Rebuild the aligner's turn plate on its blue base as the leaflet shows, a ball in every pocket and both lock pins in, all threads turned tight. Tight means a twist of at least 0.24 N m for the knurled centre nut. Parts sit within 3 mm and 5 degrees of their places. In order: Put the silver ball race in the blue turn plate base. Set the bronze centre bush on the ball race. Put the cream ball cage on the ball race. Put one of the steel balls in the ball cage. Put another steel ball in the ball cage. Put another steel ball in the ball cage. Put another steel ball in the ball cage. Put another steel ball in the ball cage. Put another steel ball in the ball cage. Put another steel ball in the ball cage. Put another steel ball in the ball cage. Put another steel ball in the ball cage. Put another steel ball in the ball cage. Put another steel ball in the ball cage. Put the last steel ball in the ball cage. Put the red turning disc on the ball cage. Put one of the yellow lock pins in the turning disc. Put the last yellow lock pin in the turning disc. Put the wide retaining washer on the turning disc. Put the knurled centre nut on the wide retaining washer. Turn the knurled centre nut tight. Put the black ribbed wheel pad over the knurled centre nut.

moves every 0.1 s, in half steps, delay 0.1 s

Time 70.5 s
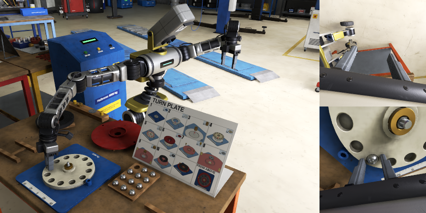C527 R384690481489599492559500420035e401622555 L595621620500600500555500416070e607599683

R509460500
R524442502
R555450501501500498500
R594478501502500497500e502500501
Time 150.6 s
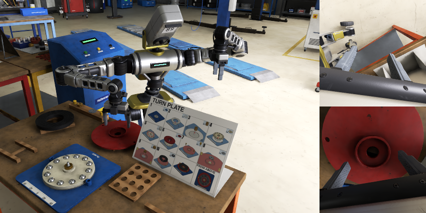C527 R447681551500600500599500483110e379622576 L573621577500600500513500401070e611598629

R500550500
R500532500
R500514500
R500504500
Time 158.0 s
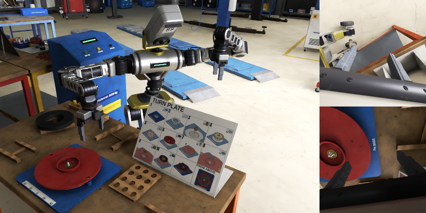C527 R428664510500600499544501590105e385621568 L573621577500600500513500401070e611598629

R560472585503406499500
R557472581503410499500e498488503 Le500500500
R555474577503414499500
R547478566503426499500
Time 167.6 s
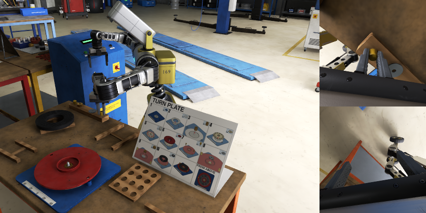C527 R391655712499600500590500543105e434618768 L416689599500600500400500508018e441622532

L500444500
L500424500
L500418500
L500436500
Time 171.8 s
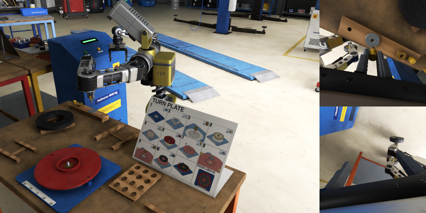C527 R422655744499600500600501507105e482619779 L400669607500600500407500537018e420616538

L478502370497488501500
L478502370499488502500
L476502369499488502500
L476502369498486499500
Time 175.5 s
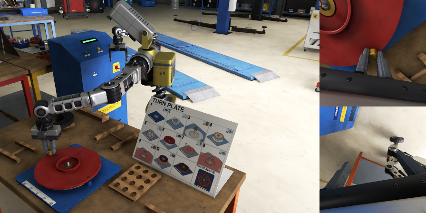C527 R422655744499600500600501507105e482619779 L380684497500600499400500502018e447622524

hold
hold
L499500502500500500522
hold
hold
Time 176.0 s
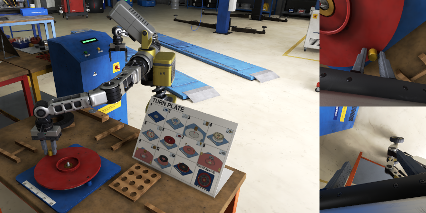C527 R422655744499600500600500507105e482619779 L380684497501600499400501502040e446622524

hold
L501488498
L501466498
L499452518
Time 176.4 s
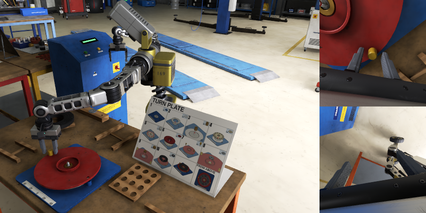C527 R422655744500600500600500507105e482619779 L380682497501600500400501502040e447622524

L495452550
L491464585
L489486611
L488502627
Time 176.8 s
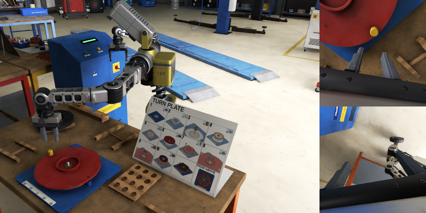C527 R422655744500600500600500507105e482619779 L379673510500600499400500502040e449621523

L487508631
L487510631
L486510633
L486508633
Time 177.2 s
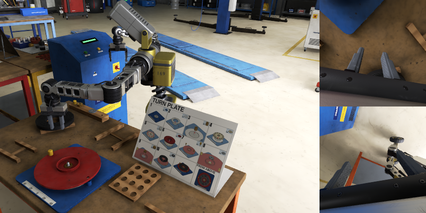C527 R422655744500600500600500507105e482619779 L376675538500600499400500502040e448621524

Re501500498 L486506633e449492517
L487508631
L487508631
L488508629
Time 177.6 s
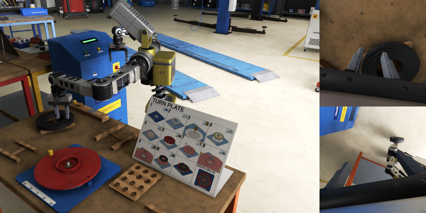C527 R422655744499600500600501507105e482619779 L374677566500600499400500502040e437620528

L486506630502500501500
L487508631
L487508631
L487506631
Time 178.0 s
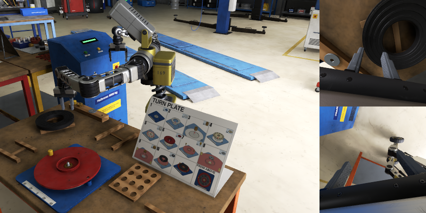C527 R422655744499600501600500507105e482619779 L371678595500600499400500502040e420621538

Re501500498 L487506631e425466586
L488506627e431464592
L485502618e445486593
Re500500500 L492506599e460502578
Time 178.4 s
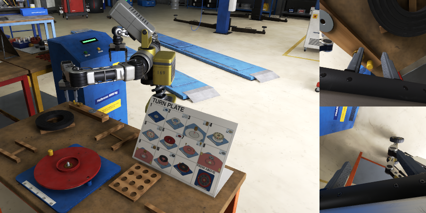C527 R422655744499600500600501507105e482618779 L368679622500600499400500502040e403618557

L494502568
L497500537
L499504513
hold
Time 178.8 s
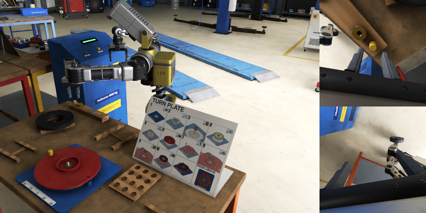C527 R422655744499600500600501507105e482618779 L367680635500600499400500502040e397618570

hold
hold
hold
L499500497500490500500
L501500494500478500500
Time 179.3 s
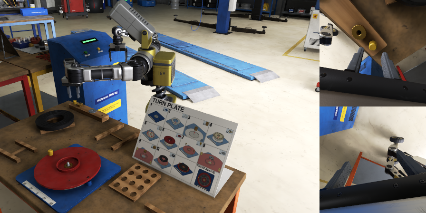C527 R422655744499600500600500507105e482618779 L367680635500600500400500502040e397618570

L502500492500472500500
L502500492500474500500
L500500496500484500500
L499500497500494500500
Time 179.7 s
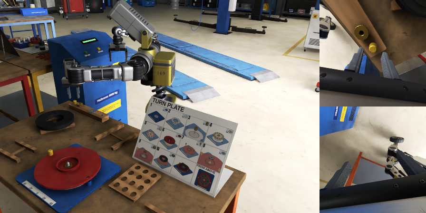C527 R422655744499600500600500507105e482618779 L368680634500600500401500484040e397618569

hold
L500500500
L500502500
L500518500
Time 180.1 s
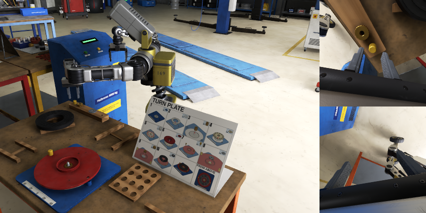C527 R422655744499600500600500507105e482618779 L367680634500600500402500481040e397618568

L500536500
L500542500
L500536500
L500522500
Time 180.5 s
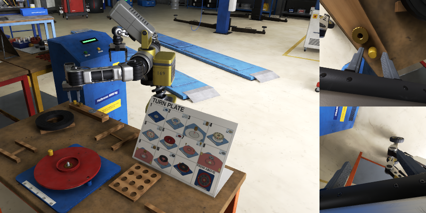C527 R422655744499600500600500507105e482619779 L367687633500600500402500481040e397621569

hold
hold
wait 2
L500500500500500500460
hold
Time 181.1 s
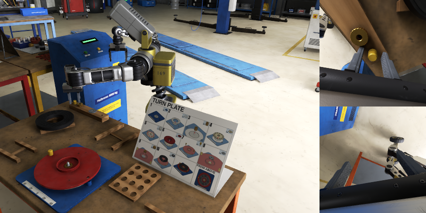C527 R422655744499600500600500507105e482618779 L367689634500600500402500481037e397622569

hold
hold
L500496500
L500472500
L500448496
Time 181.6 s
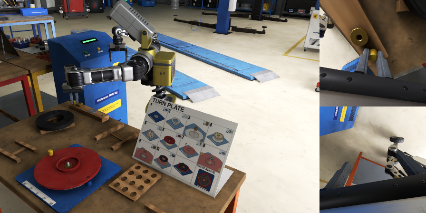C527 R422655744499600500600500507105e482619779 L368688633500600500402500481018e397621569

L507438467500498500500
L518444432500494500500
L526464402500492500500
L530482383500492500500
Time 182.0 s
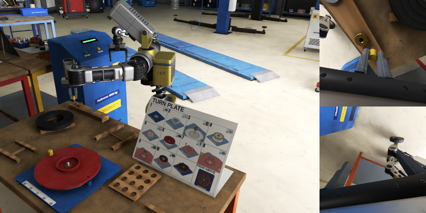C527 R422655744500600500600500507105e482618779 L369677626500600500402500479018e401617561

L532492375501492498500e579494402
L532492375499492497500
L532492375498492499500
L530492374498492499500
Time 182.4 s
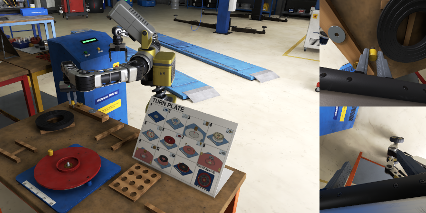C527 R422655744500600500600500507105e482619779 L376674601500600500404500474018e417616541

L531492373498490499500
L532492375500490500500
L532490375500492500500
L532490375498492499500
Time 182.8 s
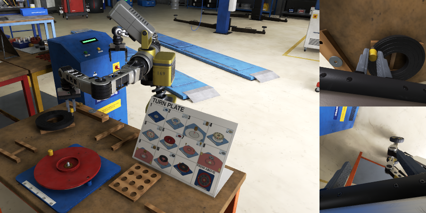C527 R422655744499600500600500507105e482619779 L383672573500600500406500467018e438619527

L532492375498492499500
L530492374498492499500
L531492373498490499500e567516495
L532492375498490499500
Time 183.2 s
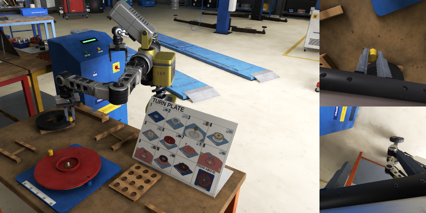C527 R422655744499600500600501507105e482619779 L389670546500600500408500462018e457622522

L531492377500492500500
L532492375498492499500
L533492374497492501500
L535490375497492501500e513508501
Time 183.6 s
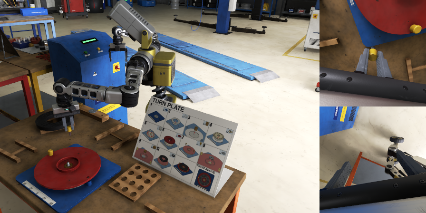C527 R422655744499600500600501507105e482619779 L397668516500600500411500455018e469624522

L542490379500490500500
L549492383500490500500
L560492387498492499500
L568490394497492501500
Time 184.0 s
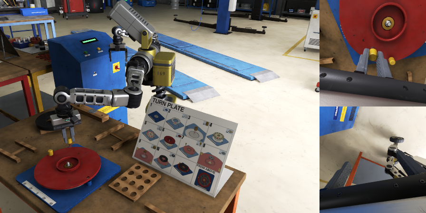C527 R422655744500600500600500507105e482619779 L405667493500600501414500449018e470625522

L576490399497490501500
L581496403498490499500e494496499
L574520415498492499500e489502499
L558546432
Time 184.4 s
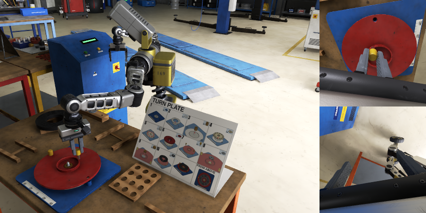C527 R422655744499600500600501507105e482619779 L422665471500600501417500444018e471624522

L533556459497498498500
L509552484
L498532499
L497512501
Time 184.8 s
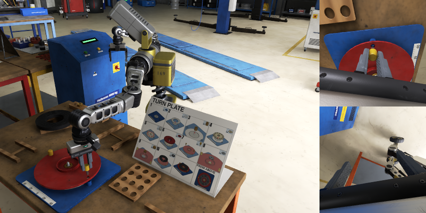C527 R422655744499600500600500507105e482619779 L430676461501600500419500442018e469625522

hold
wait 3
L500500500
L503502499
L503506499
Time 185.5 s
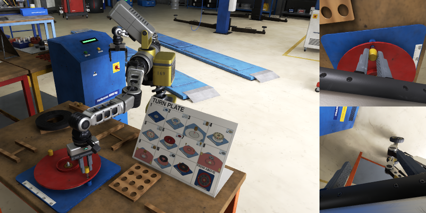C527 R422655744499600500600500507105e482619779 L430677461500600500419500442018e469625522

L501510498
L500510500
L500510500
L500512500
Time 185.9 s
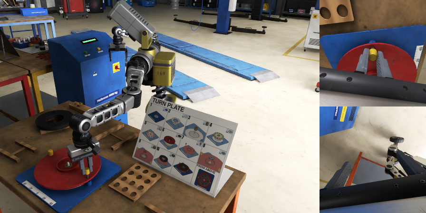C527 R422655744499600500600500507105e482619779 L430679461500600499419500442018e470625522

L500512500
L500512500
L500510500
L500510500
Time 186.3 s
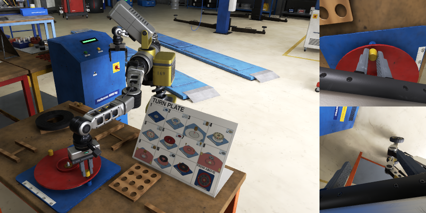C527 R422655744499600500600500507105e482619779 L430682461500600500419500442018e470626522

L500512500
L500510500
L500506500
hold
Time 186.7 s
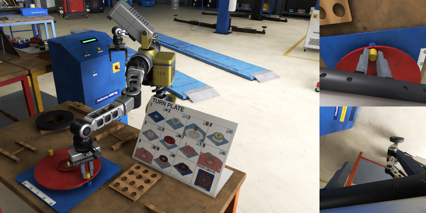C527 R422655744499600500600501507105e482619779 L430684461500600499419500442018e469626522

hold
L500500500
hold
hold
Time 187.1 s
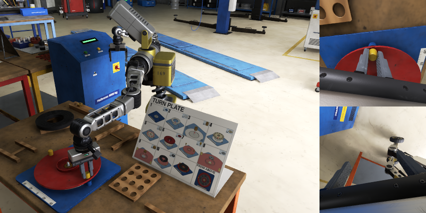C527 R422655744499600500600500507105e482619779 L430684461500600499419500442018e469626522

hold
L500502500500500500540
L500502500500500500540
L500500500500500500536
hold
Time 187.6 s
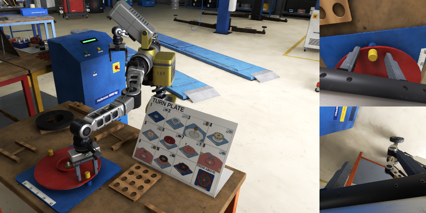C527 R422655744499600500600500507105e482619779 L430684461500600499419500442059e469626522

L500498500
L500482500
L500460500
L488442514
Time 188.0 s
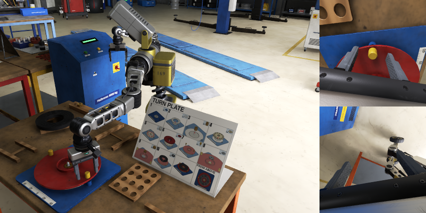C527 R422655744499600500600500507105e482619779 L430681461500600499419500442063e470626522

L470434532
L448454555
L426484577e503504499
L414504589e497508501
